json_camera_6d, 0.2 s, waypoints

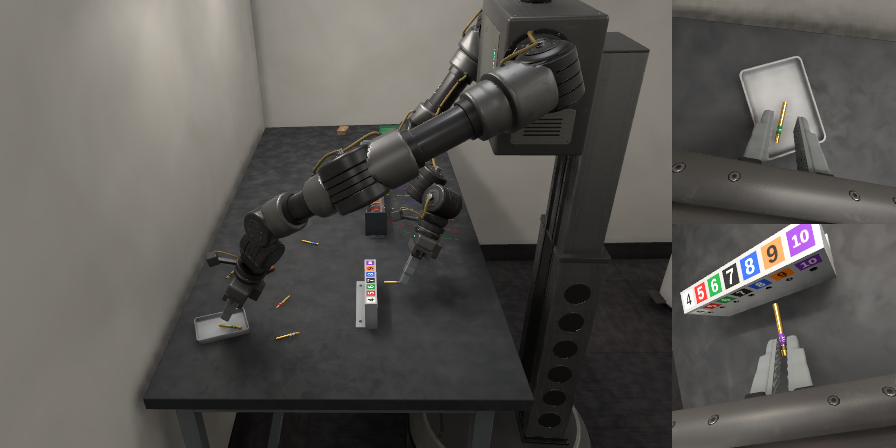R 168 134 1326, -41 90 15, 5 -14 99, 9. L -246 199 1244, -44 73 53, 20 -49 85, 24. Base. Camera 835, -4 -87 -50
{"right": {"position": [0.168, 0.134, 1.326], "rotation": [-0.909, -0.416, -0.011, 0.051, -0.139, 0.989], "gripper": 0.009}, "left": {"position": [-0.246, 0.199, 1.244], "rotation": [-0.876, -0.477, -0.071, 0.200, -0.493, 0.847], "gripper": 0.024}, "base": [0.000, 0.000, 0.000]}

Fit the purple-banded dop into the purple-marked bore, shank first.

{"right": {"position": [0.167, 0.116, 1.358], "rotation": [-0.910, -0.415, -0.010, 0.052, -0.139, 0.989], "gripper": 0.000}, "left": {"position": [-0.246, 0.199, 1.244], "rotation": [-0.876, -0.477, -0.070, 0.200, -0.492, 0.847], "gripper": 0.024}, "base": [0.000, 0.000, 0.000]}
